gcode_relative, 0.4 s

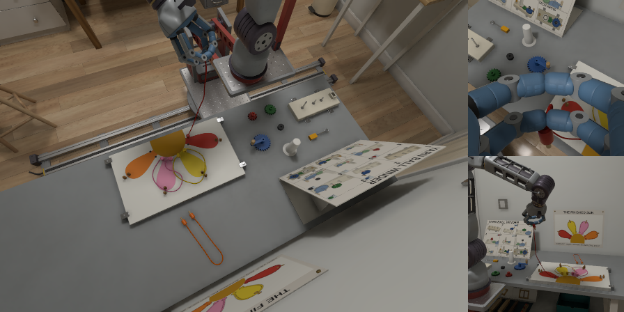R 486 -262 350, 61 43 -67, 58 -82 1, 0, tips 18 -6 132, 18 5 132, -18 7 132, -18 -7 132. Base. Camera 891 -418 790, -27 22 -94, 42 90 9

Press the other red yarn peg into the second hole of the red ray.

G91 G1 X3.3 Y15.2 Z-33.2 A1.8 B-2.1 C0.0 S0.0
